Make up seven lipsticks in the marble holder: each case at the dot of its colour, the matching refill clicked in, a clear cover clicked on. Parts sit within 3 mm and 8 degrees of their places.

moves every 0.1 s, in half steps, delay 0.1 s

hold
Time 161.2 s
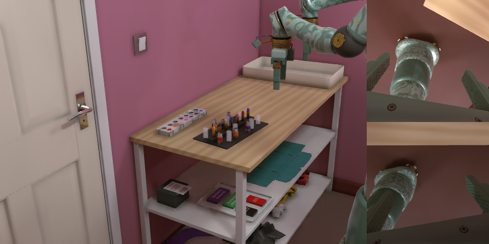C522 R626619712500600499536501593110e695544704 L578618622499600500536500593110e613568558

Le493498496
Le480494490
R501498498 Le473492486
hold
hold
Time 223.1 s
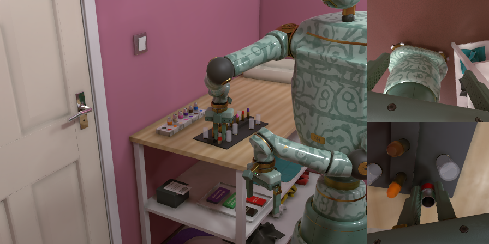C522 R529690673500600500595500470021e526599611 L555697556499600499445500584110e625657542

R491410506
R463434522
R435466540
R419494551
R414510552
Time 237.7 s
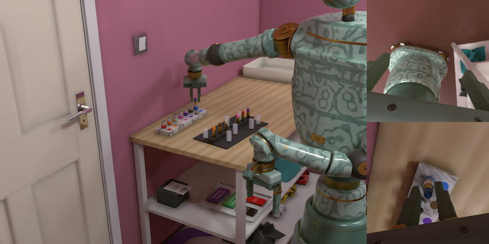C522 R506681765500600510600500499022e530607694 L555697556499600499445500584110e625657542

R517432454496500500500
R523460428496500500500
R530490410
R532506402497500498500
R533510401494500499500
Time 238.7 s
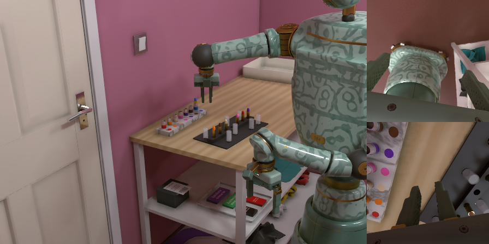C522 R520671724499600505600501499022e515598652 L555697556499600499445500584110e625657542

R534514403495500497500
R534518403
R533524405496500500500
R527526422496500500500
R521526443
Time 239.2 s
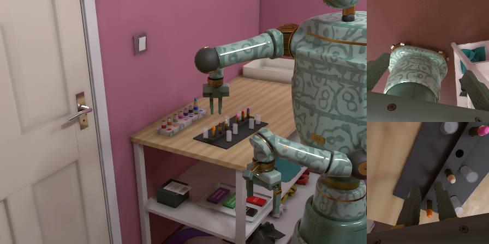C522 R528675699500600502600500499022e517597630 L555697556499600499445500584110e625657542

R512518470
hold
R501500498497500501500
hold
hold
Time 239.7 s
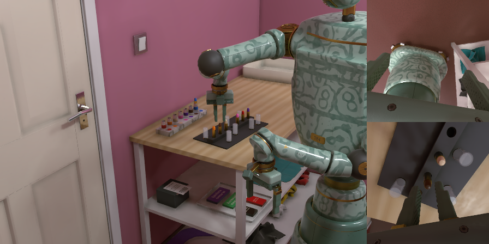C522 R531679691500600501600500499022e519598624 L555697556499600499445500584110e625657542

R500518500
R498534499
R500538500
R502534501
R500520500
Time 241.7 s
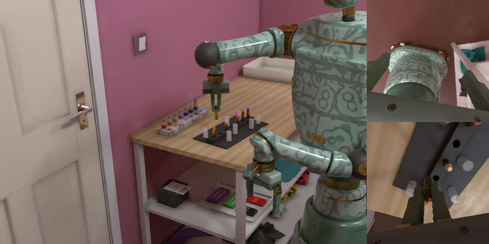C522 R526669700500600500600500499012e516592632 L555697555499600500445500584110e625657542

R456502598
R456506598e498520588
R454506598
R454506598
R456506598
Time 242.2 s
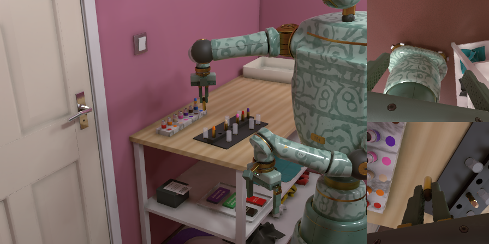C522 R514669726501600499600499500012e514595657 L555697556499600500445500584110e625657542

R456508598
R456512595
R461516582
R470516564
R483510534
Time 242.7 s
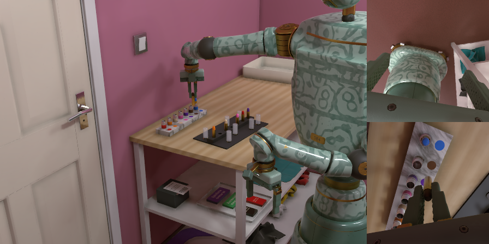C522 R503672751501600499600499500012e522598684 L555697556499600500445500584110e625657542

R494502510
hold
hold
R500500500
R499504502
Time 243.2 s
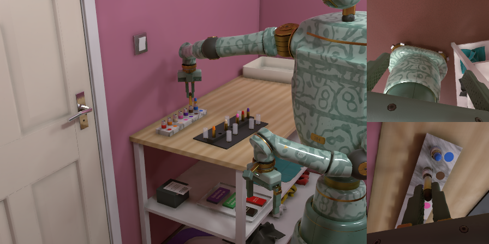C522 R500673755500600500600500499012e526600690 L555697555499600500445500584110e625657542

R499508502
R499510502
R500510500
R502510501
R500510500
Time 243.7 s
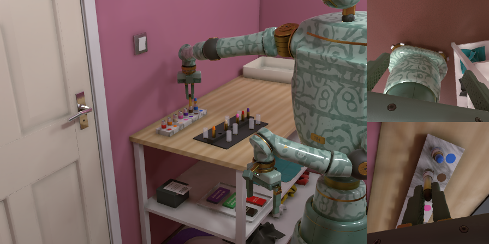C522 R500676755500600500600500500012e527601691 L555697556499600499445500584110e625657542

R500510500
R501510498
R502510501
R502510501
R502510501
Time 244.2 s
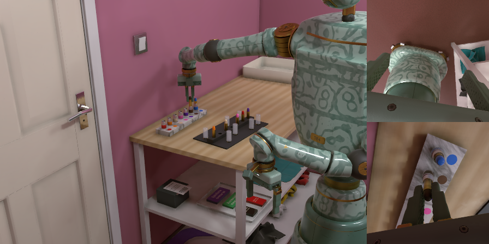C522 R500679755500600500600500500012e528603692 L555697556499600500445500584110e625657542

R500510500
R500510500
R501510498
R500510500
R500510500
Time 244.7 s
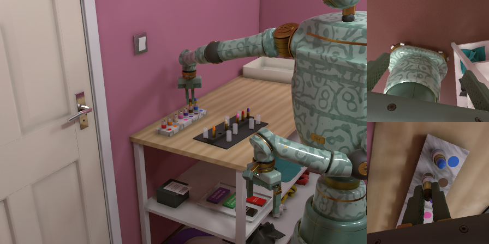C522 R500682755500600500600500499012e529605693 L555697556499600499445500584110e625657542

R502510501
R500510500
R500510500
R500516500
R499500502
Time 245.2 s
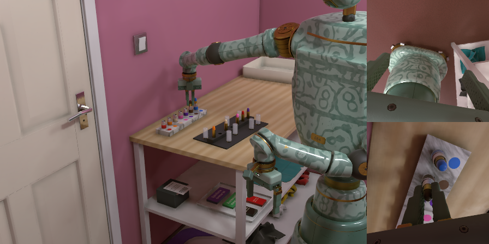C522 R500684755500600500600500500012e530607694 L555697555499600500445500584110e625657542

hold
R498500499
hold
hold
R500500500
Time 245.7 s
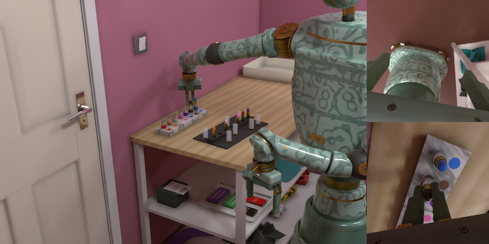C522 R500684756500600500600500499012e530607694 L555697556499600499445500584110e625657542

R500500500500500500510
hold
R501498498
R501494498501500503500
R500484500
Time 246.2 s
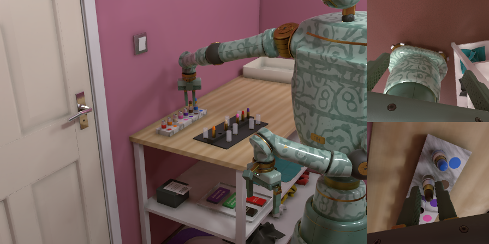C522 R500684755500600500600500500022e529607693 L555697556499600499445500584110e625657542

R502456501500500500500
R509434496
R533438478
R556456462
R576482457
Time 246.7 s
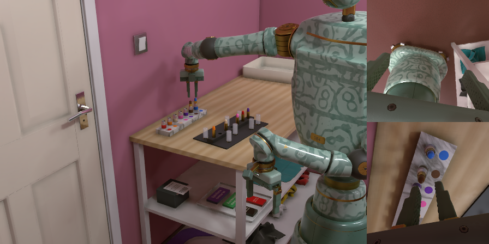C522 R504671753499600500600501499022e524599687 L555697556499600499445500584110e625657542

R591506460
R599516465
R602516469
R601514470
R601514470
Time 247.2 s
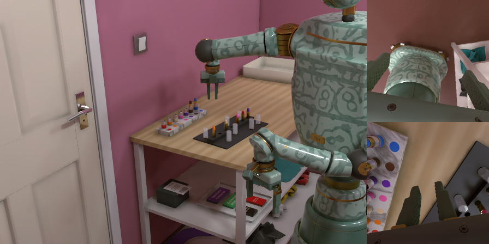C522 R529673743499600501600501499022e518599675 L555697556499600499445500584110e625657542

R599514472
R601514473
R602516471
R595516472
R581512475
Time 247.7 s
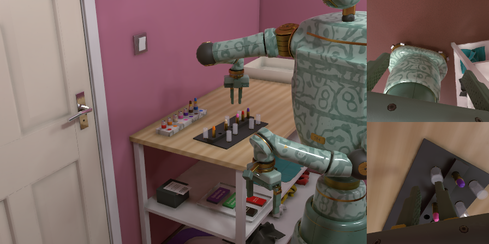C522 R556677736499600501600501500022e520602676 L555697556499600499445500584110e625657542

R562510479
R532506489
R511500497
hold
hold
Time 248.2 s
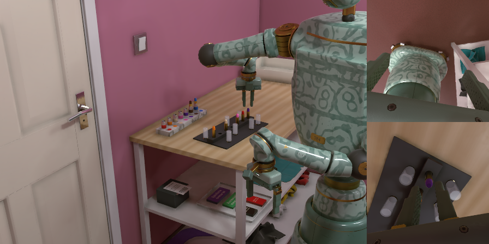C522 R566679733500600500600500500022e521604679 L555697556499600499445500584110e625657542

R502518501
R502536501
R502540501
R502532501
R500518500500500500500
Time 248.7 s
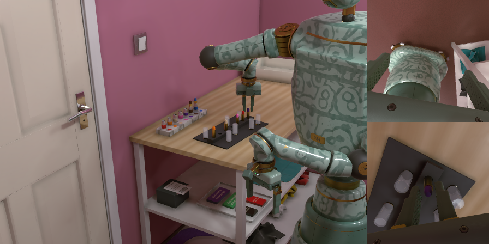C522 R567686733500600500600500500022e523607680 L555697556499600499445500584110e625657542

hold
hold
R502500501500500500477
hold
hold
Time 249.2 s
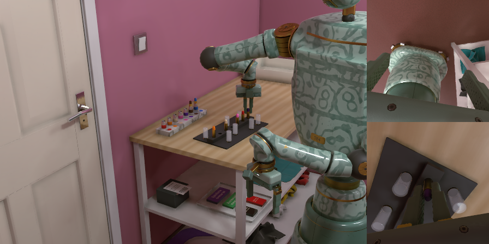C522 R567687733500600500600500500012e523608681 L555697556499600499445500584110e625657542

hold
hold
hold
R500460500
R497422501
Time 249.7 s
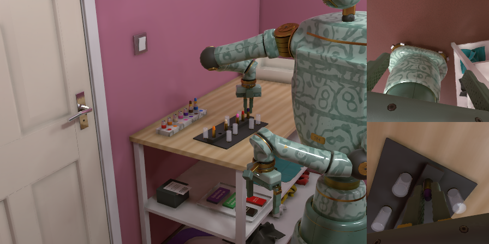C522 R567686733500600500600500500012e523608681 L555697556499600499445500584110e625657542

R477410502
R453416508e482464472
R423444514
R402474517
R391494520
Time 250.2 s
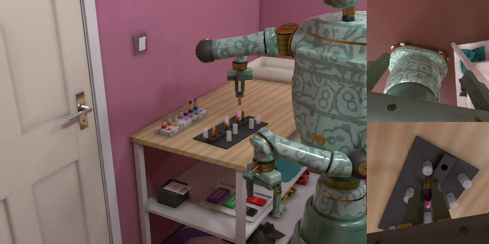C522 R554667735500600500600500499012e519599675 L555697556499600499445500584110e625656542

R390504522
R390508522
R391508520
R391508520
R390508522
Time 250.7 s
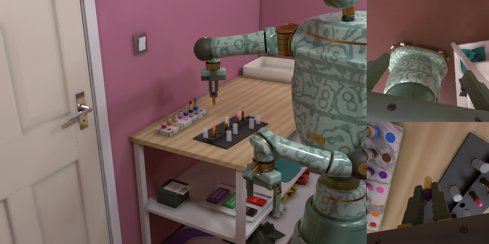C522 R524668740500600500600500500012e517596671 L555697556499600499445500584110e625656542

R390510522
R395514522502500501500
R409516519
R428518514
R461510509
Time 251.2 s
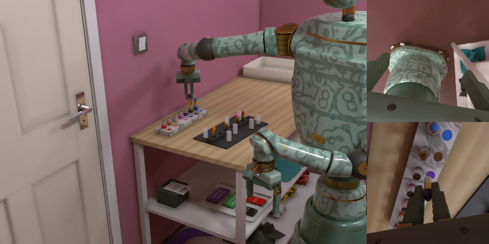C522 R497672745501600500600499499012e520598679 L555697556499600500445500584110e625656542

R489502503
hold
hold
hold
R501504503
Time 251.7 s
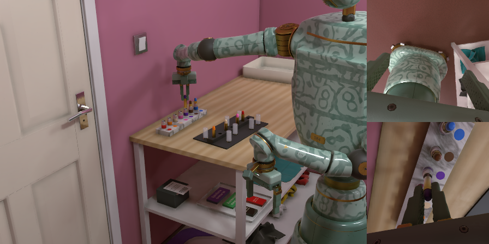C522 R494673746500600500600500499012e521599682 L555697556499600499445500584110e625656542

R501510503
R501512503
R502510501
R502508501
R500510500
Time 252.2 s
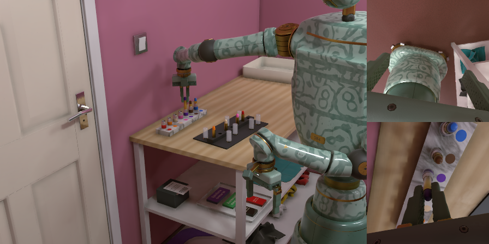C522 R494676746500600500600500499012e522601683 L555697556499600499445500584110e625656542

R500510500
R502510501
R502510501
R500510500
R501510498
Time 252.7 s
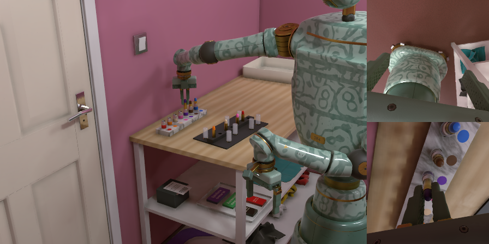C522 R494679746500600500600500499012e523603684 L555697556499600499445500584110e625656542

R501510498
R500510500
R502510501
R502510501
R500510500
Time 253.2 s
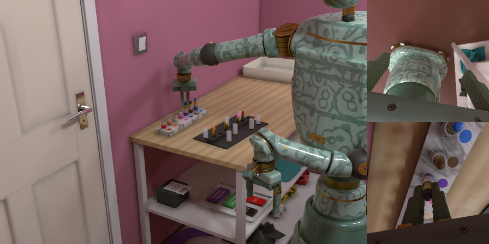C522 R494682746500600500600500499012e524605684 L555697556499600499445500584110e625656542

R500510500
R500510500
R500510500
R500516500
R500500500
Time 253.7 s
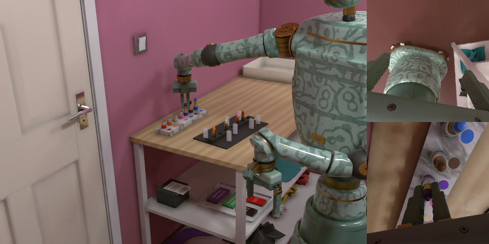C522 R494684746500600500600500499012e525606685 L555697555499600500445500584110e625656542

hold
hold
hold
hold
hold
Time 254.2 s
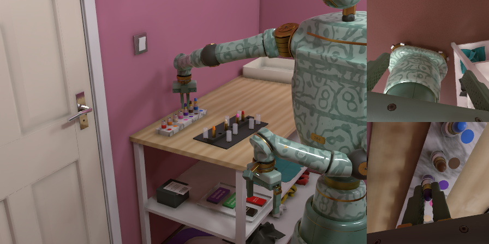C522 R494684746500600500600500499012e524606685 L555697556499600499445500584110e625657542

R500498500500500500510
hold
hold
hold
R501498498
R501494498
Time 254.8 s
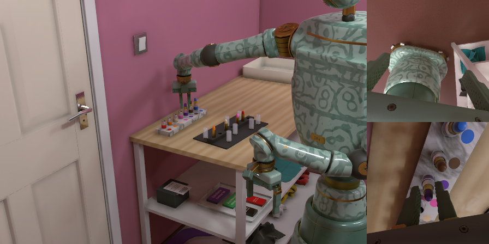C522 R494684746500600500600500499022e524606685 L555697556499600499445500584110e625656542

R500476500
R500442500
R518430490
R550446465
R575472447
